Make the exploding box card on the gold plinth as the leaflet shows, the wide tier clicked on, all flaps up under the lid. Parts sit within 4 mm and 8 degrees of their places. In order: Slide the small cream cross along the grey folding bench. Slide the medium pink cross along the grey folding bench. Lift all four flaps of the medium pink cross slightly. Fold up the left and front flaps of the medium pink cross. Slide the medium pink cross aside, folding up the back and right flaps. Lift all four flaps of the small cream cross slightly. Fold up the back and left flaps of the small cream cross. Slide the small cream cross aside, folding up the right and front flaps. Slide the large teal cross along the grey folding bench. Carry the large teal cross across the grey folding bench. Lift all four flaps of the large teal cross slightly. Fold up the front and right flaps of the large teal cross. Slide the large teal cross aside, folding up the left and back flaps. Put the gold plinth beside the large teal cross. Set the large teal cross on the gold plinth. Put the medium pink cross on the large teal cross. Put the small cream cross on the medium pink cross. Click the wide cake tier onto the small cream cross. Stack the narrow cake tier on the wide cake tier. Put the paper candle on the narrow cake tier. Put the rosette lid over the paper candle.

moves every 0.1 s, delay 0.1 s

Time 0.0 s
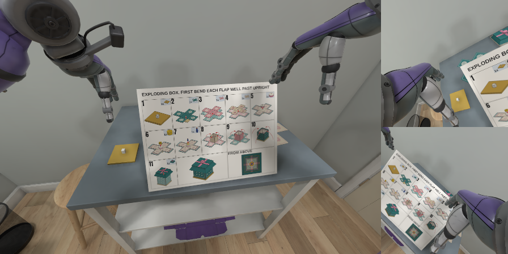C537 R560530322500600500466500594096t515488623i521606624m504606625r487607622e622523268 L450546331500600500534500406096t515512623i521394624m504394625r487393622e406525260

hold
Lm500502500
Li498500500m500520499r500511501
Li496500500m500544486r500542494
Li495500500m501554462r502563467
Lm502539457r503549448
Li498500500m502516470r502522457
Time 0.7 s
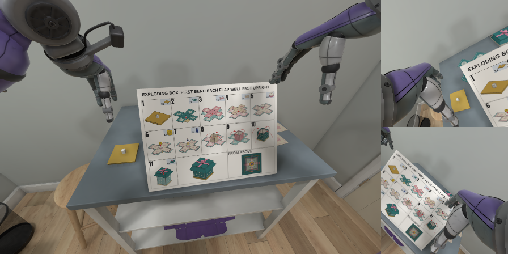C537 R560530322500600500466500594096t515488623i521606624m504606625r487607622e622523268 L450546331500600500534500406076t515512623i517395624m505448598r488451601e406525260

Lm501504488r501503478
Lm500501494r500500492
Lm500500495
L505504498500503500500
L511510495499508500500
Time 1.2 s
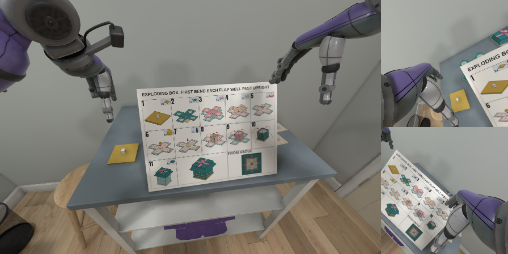C537 R560530322500600500466500594096t515488623i521606624m504606625r487607622e622523268 L450546331500600500534500406072t515512623i515394624m506456575r490460566e406525260

L509517497499511499500
L498520502499512498500
L493517505499510498500
L494508503
hold
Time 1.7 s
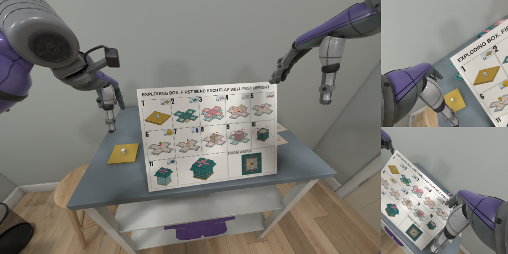C537 R560530322500600500466500594096t515488623i521606624m504606625r487607622e622523268 L452554331502600498517498401072t515512623i515394624m506456574r490460566e404530258

hold
hold
R500498500 L500498500
R500493500e500492498 L500493500e503502502
R500486499e501484496 L501486500e505501503
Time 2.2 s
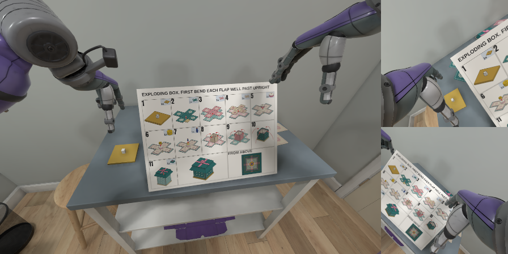C537 R560529322500600500466500594096t515488623i521606624m504606625r487607622e622523268 L451553331502600498517498401072t515512623i515394624m506456574r490460566e403530258

R500480499e501477495 L501480499e506497503
R500475499501500500500e501472494 L500475500e507492503
R500474500e501470493 L500474500500500500500e507489502
R500476500e501471494 L500475500e506486501
R500477500e501472495 L500477500e505484500
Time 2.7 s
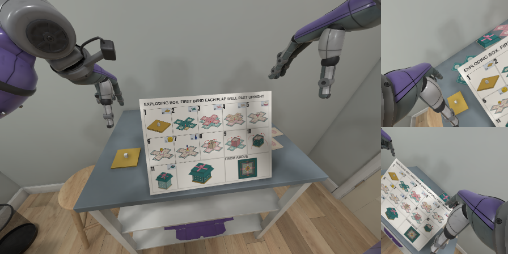C537 R559527324500600501466499594096t515488623i521606624m504606625r487607622e621520267 L451551333502600499517498401072t515512623i515394624m506456574r490460566e406537261

R500475500e500471494 L500475500e505482500
R500479500e500475495 L500479500501500500500e504485500
R501481500e501477495 L500481500e504487500
R500481500e501476495 L500480500e505485500
R500477500e501473495 L500477500e505482500
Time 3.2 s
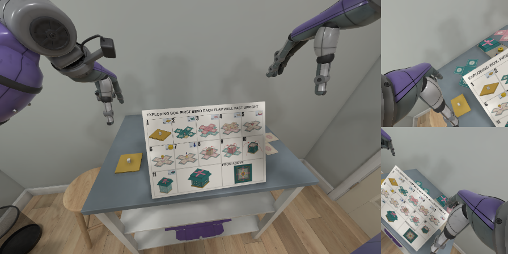C537 R558527326500600501466499594096t515488623i521606624m504606625r487607622e621517267 L450550335502600499517499401072t515512623i515394624m506456574r490460566e407540264

R500478500e501473495 L500479500e505482499
R500477500e501470493 L500477500e506481499
R500475500e501468492 L500475500e507480499
R500475500e500467492 L500476500e508481499
R500479500e500469492 L500480500e508484498
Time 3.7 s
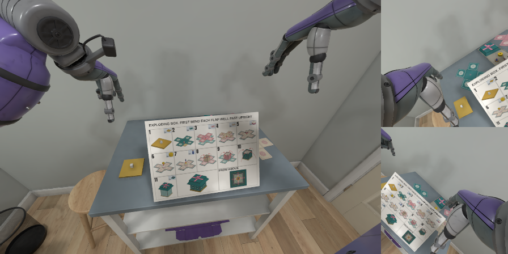C537 R557527329500600501466499594096t515488623i521606624m504606625r487607622e620514267 L449551338502600499517499401072t515512623i515394624m506456574r490460566e409543266

R500485501e501472493 L500486500499500500500e508487497
R500491501500500500500e501477494 L500492501e507492497
R499497502499500500500 L500498501e506499499
L500503500e503504501
R500500500
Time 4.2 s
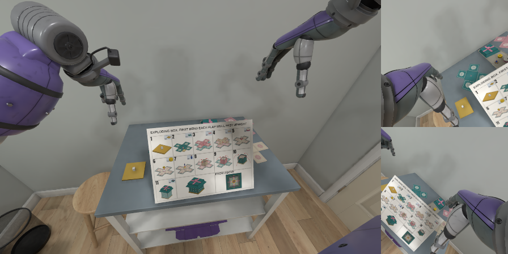C537 R556531333500600499466501594096t515488623i521606624m504606625r487607622e619511267 L448556342502600498517498401072t515512623i515394624m506456574r490460566e412547268

hold
L500497500500500500500
R500499500
B500499500
B499497501
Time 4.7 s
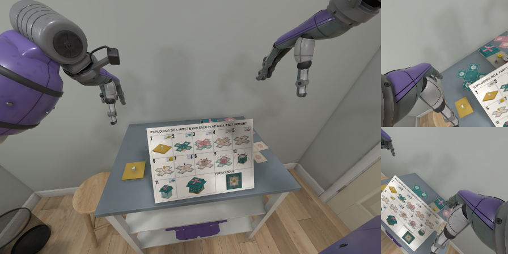C537 R556531333500600500466500594096t515488623i521606624m504606625r487607622e619511267 L448555342502600498517498401072t515512623i515394624m506456574r490460566e412548269

B499495503
B498493504
B498491505
B497490505
B497488506
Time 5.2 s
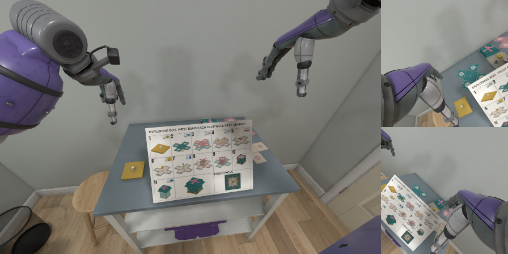C537 R556531333500600500466500594096t515488623i521606624m504606625r487607622e618511266 L448555342502600498517498401072t515512623i515394624m506456574r490460566e412548269

L500500500 B496485507
B496483509
B495482510
B495480510
B494478511
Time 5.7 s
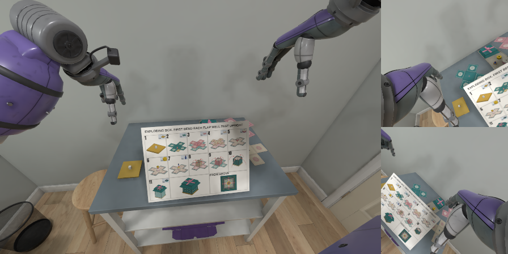C537 R556531333500600500466500594096t515488623i521606624m504606625r487607622e618511266 L448555342502600498517498401072t515512623i515394624m506456574r490460566e411548269

B494477512
B494475513
B494473514
B493471515
B492469515
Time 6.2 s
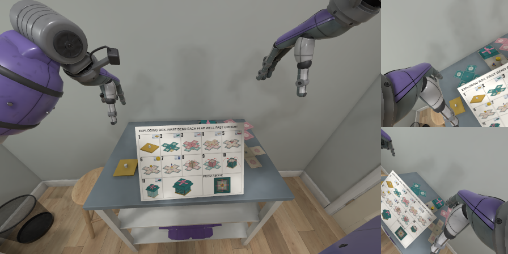C537 R556531333500600500466500594096t515488623i521606624m504606625r487607622e618511266 L448555342502600498517498401072t515512623i515394624m506456574r490460566e411548269

B492469516
B492467517
B492466518
B491464518
B491464518
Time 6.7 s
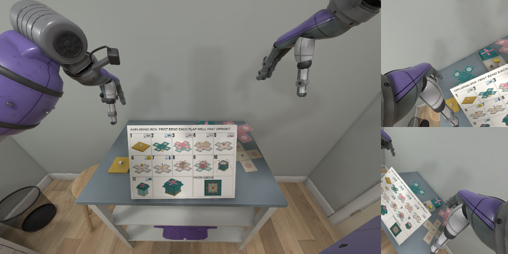C537 R556531333500600500466500594096t515488623i521606624m504606625r487607622e618511266 L448555342502600498517498401072t515512623i515394624m506456574r490460566e411548269

B491463519
B491461520
B491461520
B490459520
B490458521
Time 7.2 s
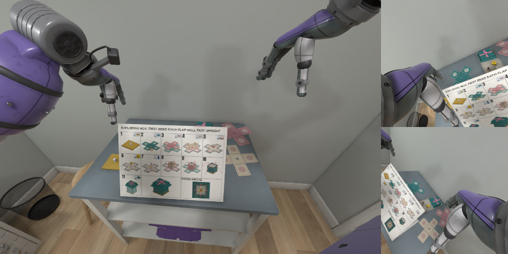C537 R556531333500600500466500594096t515488623i521606624m504606625r487607622e617511266 L448555342502600498517498401072t515512623i515394624m506456574r490460566e410548269

B490459521
B490459522
B490458522
B490457522
B489456522
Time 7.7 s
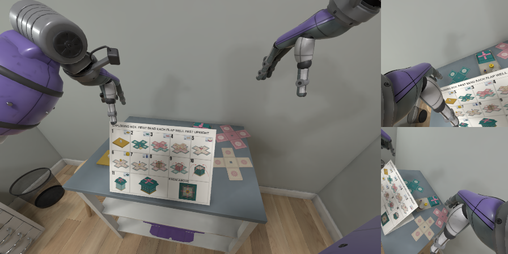C537 R556531333500600500466500594096t515488623i521606624m504606625r487607622e617511266 L448555342502600498517498401072t515512623i515394624m506456574r490460566e410548269

B489455523
B489456523
B489455523
B490456522
B490456522
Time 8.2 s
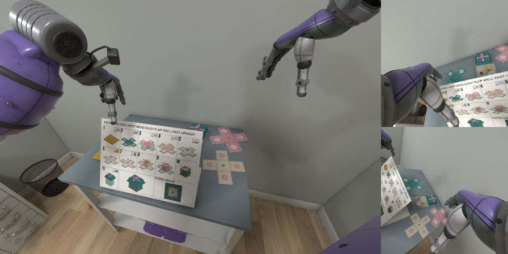C537 R556531333500600500466500594096t515488623i521606624m504606625r487607622e617511266 L448555342502600498517498401072t515512623i515394624m506456574r490460566e410548269

B490458522
B489457522
B490457522
B490458521
B490459521
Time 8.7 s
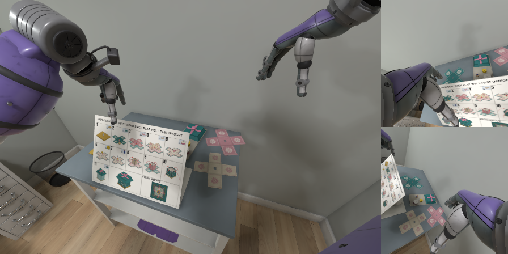C537 R556531333500600500466500594096t515488623i521606624m504606625r487607622e617511266 L448555342502600498517498401072t515512623i515394624m506456574r490460566e410548269

B490459521
B490460520
B490461520
B491462520
B492464519
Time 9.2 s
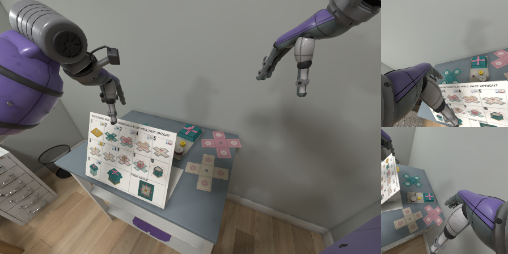C537 R556531333500600500466500594096t515488623i521606624m504606625r487607622e617511266 L448555342502600498517498401072t515512623i515394624m506456574r490460566e410548269

B492464518
B491466517
B491467517
B492468516
B493469516
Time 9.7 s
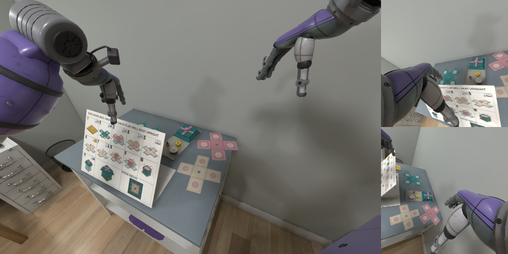C537 R556531333500600500466500594096t515488623i521606624m504606625r487607622e617511266 L448555342502600498517498401072t515512623i515394624m506456574r490460566e410548269

B493471515
B493473514
B493474513
B494476513
B495477512
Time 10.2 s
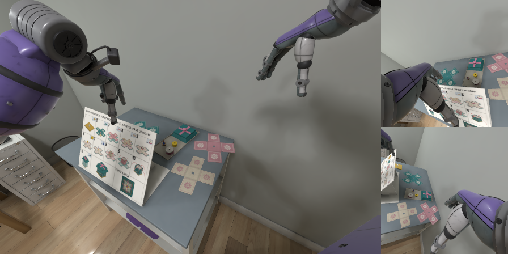C537 R556531333500600500466500594096t515488623i521606624m504606625r487607622e618511266 L448555342502600498517498401072t515512623i515394624m506456574r490460566e411548269

B495479511
B495481509
B495484508
B496485507
B497487507
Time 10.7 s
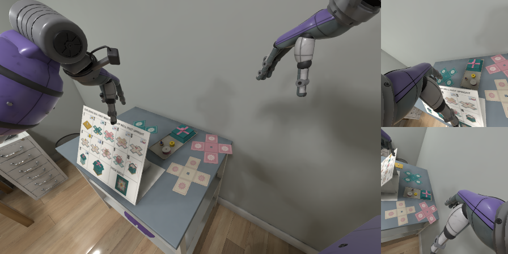C537 R556531333500600500466500594096t515488623i521606624m504606625r487607622e618511266 L448555342502600498517498401072t515512623i515394624m506456574r490460566e411548269

B498489506
B498491505
B498493504
B498495503
B499496502
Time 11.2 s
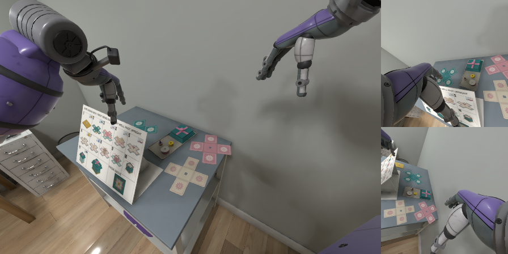C537 R556531333500600500466500594096t515488623i521606624m504606625r487607622e618511267 L448555342502600498517498401072t515512623i515394624m506456574r490460566e412548269

hold
B500497502
B501493507
B502487512
B503481518
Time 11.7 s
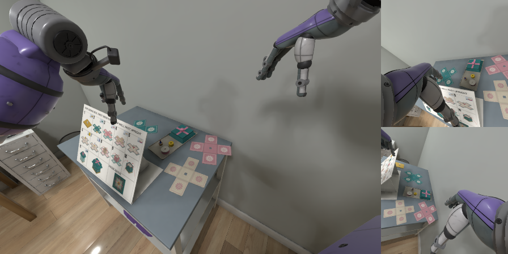C537 R556531333500600500466500594096t515488623i521606624m504606625r487607622e619511266 L448555342502600498517498401072t515512623i515394624m506456574r490460566e412548269

B503476522
B504472526
B505468529
B506466532
B506463535
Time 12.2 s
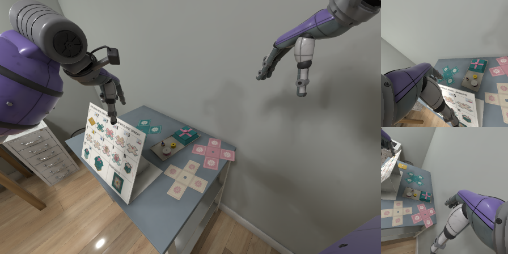C537 R556531333500600500466500594096t515488623i521606624m504606625r487607622e618511265 L448555342502600498517498401072t515512623i515394624m506456574r490460566e411548269

B506462535
B506461536
B506461536
B506462536
B506464534
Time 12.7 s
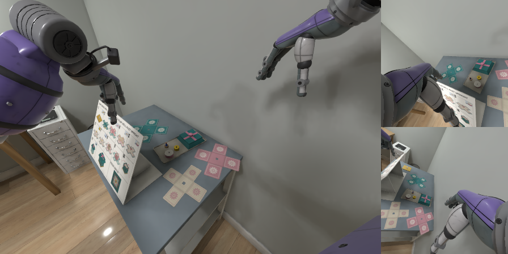C537 R556531333500600500466500594096t515488623i521606624m504606625r487607622e618511264 L448555342502600498517498401072t515512623i515394624m506456574r490460566e411548269

B505467532
B505469529
B504473525
B504476522
B503481518
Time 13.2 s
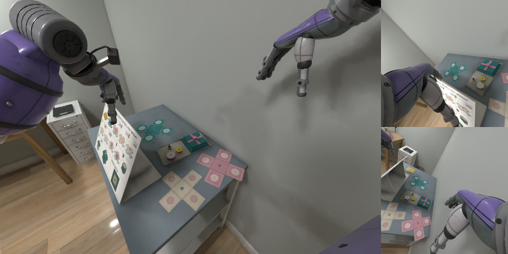C537 R556531333500600500466500594096t515488623i521606624m504606625r487607622e618511265 L448555342502600498517498401072t515512623i515394624m506456574r490460566e411548269

B502487512
B501493507
hold
hold
hold
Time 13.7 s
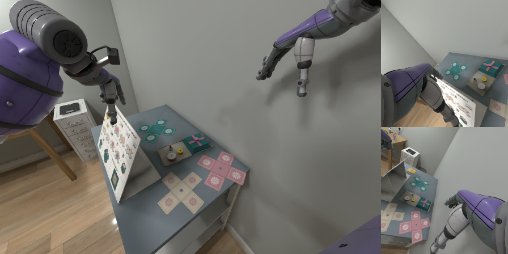C537 R556531333500600500466500594096t515488623i521606624m504606625r487607622e619511267 L448555342502600498517498401072t515512623i515394624m506456574r490460566e412548269

hold
hold
L518512499499507502500
L534524498498513503500
L543533497498516504500
L541535496498517503500
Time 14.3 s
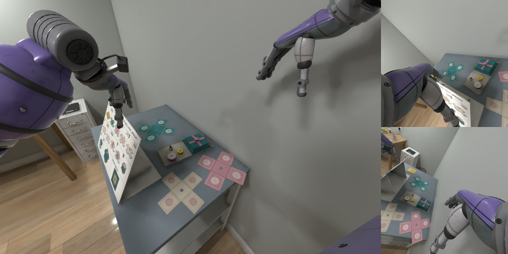C537 R556531333500600500466500594096t515488623i521606624m504606625r487607622e619511267 L454560341500600497508497400072t515512623i515394624m506456574r490460566e414550270

L538539494498517502500
L535541493498516501500
L532543493499516501500
L529543493499516500500
L527546492499515499500
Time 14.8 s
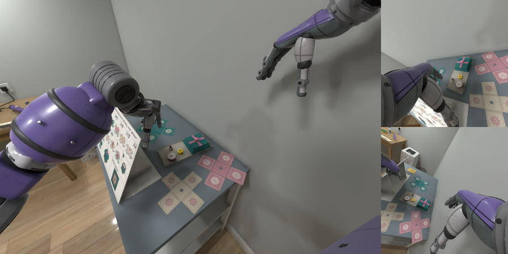C537 R556531333500600500466500594096t515488623i521606624m504606625r487607622e619511267 L473579338494600495480494402072t515512623i515394624m506456574r490460566e420561271

L524546492500514499500e504523491
L522547492501514498500e503522490
L520548492501515498500
L518549493500514498500
L516549493501513497500
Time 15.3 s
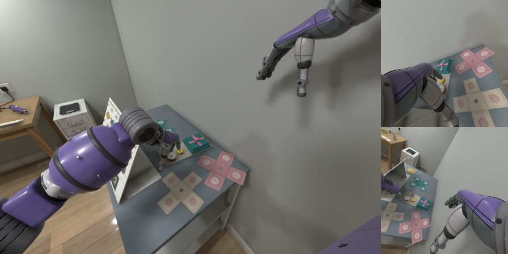C537 R556531333500600500466500594096t515488623i521606624m504606625r487607622e619511267 L485603335495600496455494411072t515512623i515394624m506456574r490460566e423573266

L515551493501513497500
L513550493502513497500
L512552494502513497500
L510548495503511497500
L507532496502507498500
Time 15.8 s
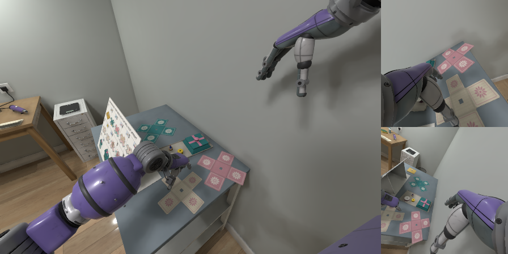C537 R556531333500600500466500594096t515488623i521606624m504606625r487607622e619511267 L493628331499600499435498424072t515512623i515394624m506456574r490460566e426584260

hold
L500501500
hold
L499502500
L500511498
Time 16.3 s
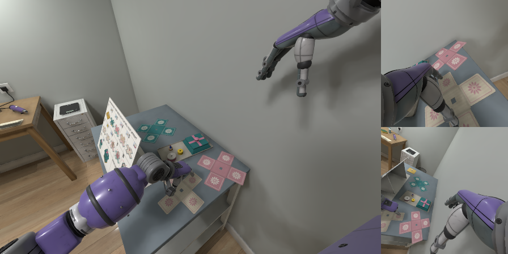C537 R556531333500600500466500594096t515488623i521606624m504606625r487607622e619511267 L494637331500600501431501428072t515512623i515394624m506456574r490460566e428587258

L500520496
L501519496
L500512499e501501499
hold
L498503498500499500500
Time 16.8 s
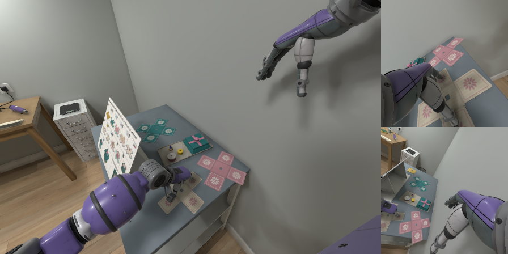C537 R556531333500600500466500594096t515488623i521606624m504606625r487607622e619511267 L495643329500600501431501428073t515513623i515394624m506456574r490460566e429589257

L490503488500495500500
L481503478500490500500
L476503472500486500500
L475503470500485500500
L475503469500485500500
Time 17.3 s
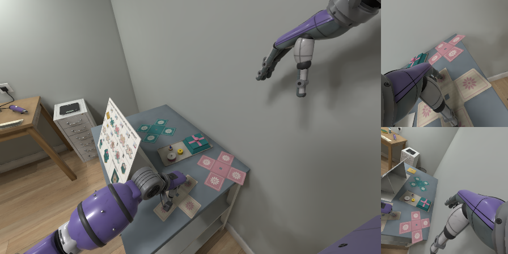C537 R556531333500600500466500594096t515488623i521606624m504606625r487607622e619511267 L489644323500600501439501420072t514512623i515394623m506456574r490460566e423592249

L476502470500486500500
L476502470500486500500t502499500
L475502470500486500500i500501500
L475502470499485500500t501500500
L476502470499485500500
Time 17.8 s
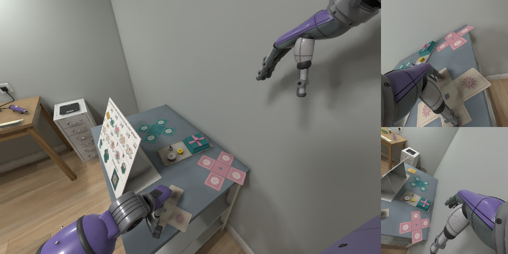C537 R556531333500600500466500594096t515488623i521606624m504606625r487607622e619511267 L477644308500600501461501408072t516511623i515394623m506456574r490460566e414596232

L476502470500486500500i500501501e486499467
L475502470500486500500
L476503471500486500500i500502501
L477503472500486500500
L485503482500491501500
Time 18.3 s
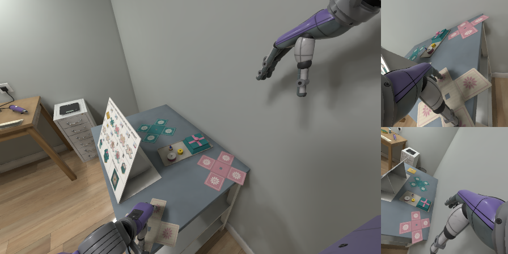C537 R556531333500600500466500594096t515488623i521606624m504606625r487607622e619511267 L465643293501600501485501401072t516512623i515394624m506456574r490460566e408595215

Lt499500499
L498503498
Lt498501499
Lt500499500
hold
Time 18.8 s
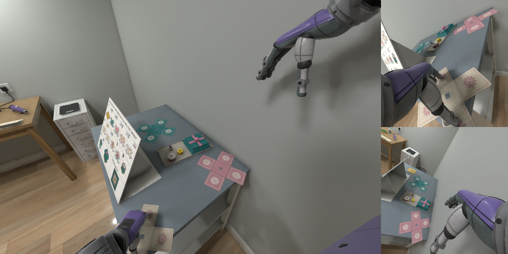C537 R556531333500600500466500594096t515488623i521606624m504606625r487607622e619511267 L462643289500600501492501400072t516512622i515395624m506456574r490460566e407594210

Lt498497501i499501500
Lt498496501
Lt498495501
hold
Lt498495501i500499500
hold
Li500499500
hold
Li501500500
hold
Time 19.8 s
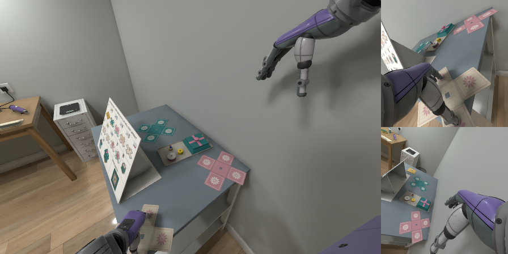C537 R556531333500600500466500594096t515488623i521606624m504606625r487607622e619511267 L462643289500600500492500400070t516511623i515395624m506456574r490460566e407594210

Lt497496501
Li500498500
hold
hold
Lt497496500
Lt497497500
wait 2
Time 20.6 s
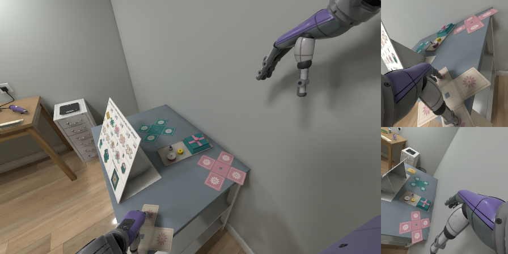C537 R556531333500600500466500594096t515488623i521606624m504606625r487607622e619511267 L462643289500600500493500400071t516510623i515394623m506456574r490460566e407594210

hold
Li500501500
Li500502500
Lt496497500i500503501
Li500505502
Li500506502
Li501507502
Li501508502
Li501508502
Li501508502
Li501508502
Li501509502
Lt498497501i500509502
Li500509502
Lt499497501
hold
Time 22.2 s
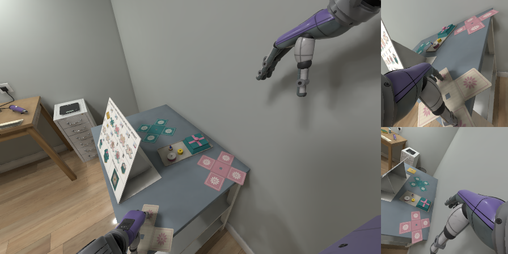C537 R556531333500600500466500594096t515488623i521606624m504606625r487607622e619511267 L462643289500600502493502400067t514511623i516401625m506456574r490460566e407594210

hold
hold
Lt500498500
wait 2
Lt500497501
hold
Lt501497501
hold
Lt501498500
R498495501499501499500 L500499499t500492503i499513503
R492480503497503498500 L502483501
R487468505496505497500 L506466504t500490502i500507501
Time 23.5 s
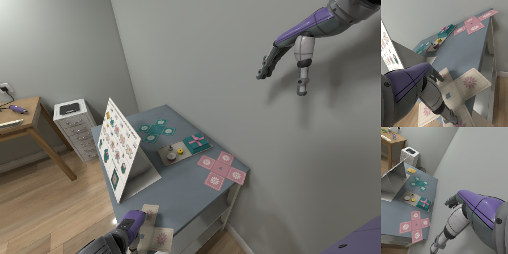C537 R555529333501600499467501594096t515488623i521606624m504606625r487607622e618509266 L462642289500600501492501400060t515507624i515407627m506456574r490460566e406594210

R492469507496504499500 L511457509t500491499i500500498e502498525
R501480507497503502500 L514462511t500494498i500497497
R506491505 L511478508t500495494
Lt500493489i500503490
Lt500497493i500509485
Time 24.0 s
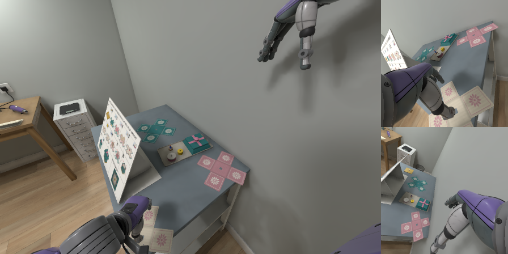C537 R554519336500600493472507596096t515488623i521606624m504606625r487607622e610495266 L467627292500600501493501400045t515494622i515411625m506456574r490460566e408594219

Lt500497493i500503492
Lt500497493i500502493
R500501501 Lt500491496i500505500m500500499r500499499
R500501501 L500500500t500499497i500500499m500501500
Lt500500499i500499499r500500501
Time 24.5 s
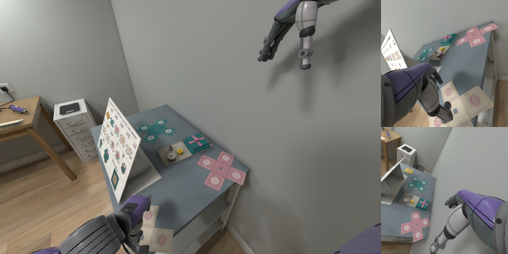C537 R553519336500600494472506596096t515488623i521606624m504606625r487607622e611495266 L467627292500600501492501400031t515485611i515421613m506456574r490460566e408594220

Lm500500501r500500501
R501501500 Li500500498
hold
hold
B498504498
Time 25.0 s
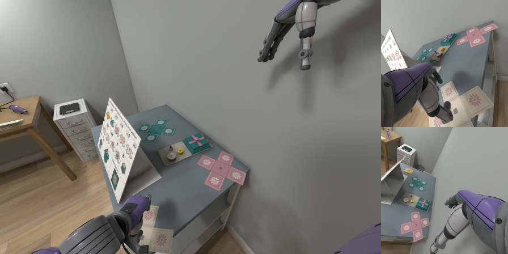C537 R554519336501600494472506596096t515488623i521606624m504606625r487607622e611495266 L467627292500600501492501400033t515486610i515420610m506456575r490460566e408594220

B493511493
B489518488
B487521486
B489518488
hold
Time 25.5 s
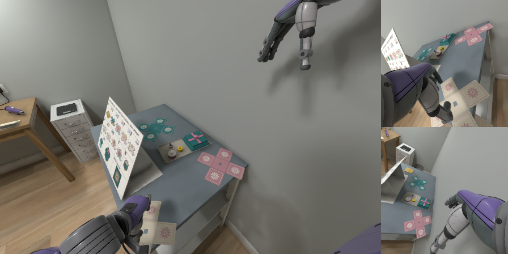C537 R554519336501600494472506596096t515488623i521606624m504606625r487607622e612495268 L467627293500600501492501400033t515486610i515420610m506456575r490460566e409594221

hold
hold
hold
hold
hold
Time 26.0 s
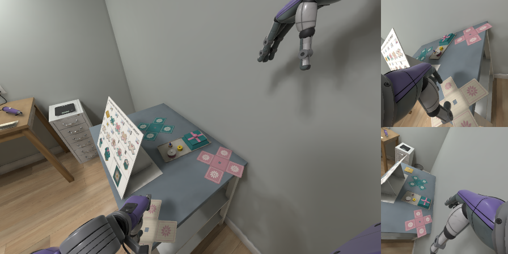C537 R554519336500600493472506596096t515488623i521606624m504606625r487607622e611495266 L466627292500600501493501400033t515486610i515420610m506456575r490460566e408594219

hold
hold
Rm500499500
Ri498500500m500488501r500494501
Ri496500500m500457488r500467498
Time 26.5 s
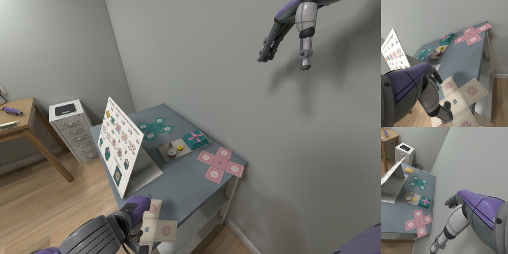C537 R554519336501600494472506596096t515488623i521606624m504605625r487607622e611495266 L467627292500600501492501400033t515486610i515420610m506456575r490459566e408594220

Ri495500500m501443464r502439474
Rm502458455r502446453
Ri498500500m502482467r505473451
Rm501496486r501493474
Rm500498493
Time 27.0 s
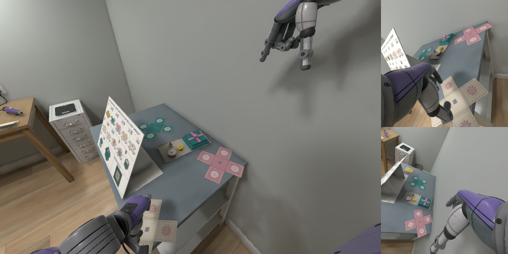C537 R554519336501600494472506596072t515488623i516605624m506545580r490541573e611495266 L467627292500600501492501400033t515486610i515420610m506456575r490460566e408594220

Rr500500496
R501510501501498501500r500501496
R501530503504495502500
R502548505506492502500
R501555506506491502500
